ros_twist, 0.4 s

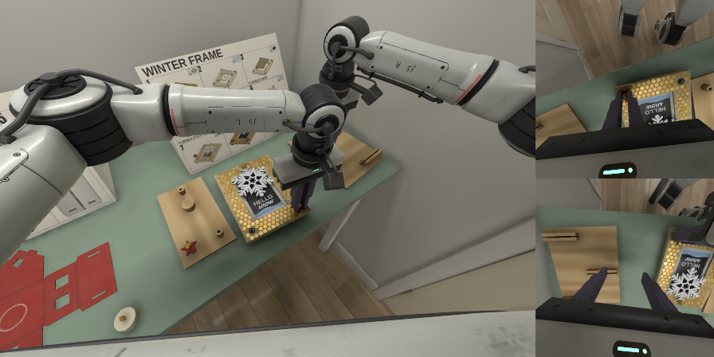R 546 -171 893, 0 0 -100, -42 91 0, 80. L 402 -101 850, 0 -1 -100, -33 95 -1, 12. Base. Head -4 52. Camera 145 -5 1283, 62 -4 -79, -7 -100 0

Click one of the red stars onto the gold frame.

right_twist: {linear: {x: 0.000, y: 0.000, z: 0.000}, angular: {x: 0.00, y: 0.00, z: 0.00}}
right_gripper: {position: 0.080}
left_twist: {linear: {x: 0.000, y: -0.001, z: -0.008}, angular: {x: 0.00, y: 0.00, z: 0.00}}
left_gripper: {position: 0.026}
cmd_vel: {linear: {x: 0.000, y: 0.000}, angular: {z: 0.000}}
head: {pan: 0.00, tilt: 0.00}
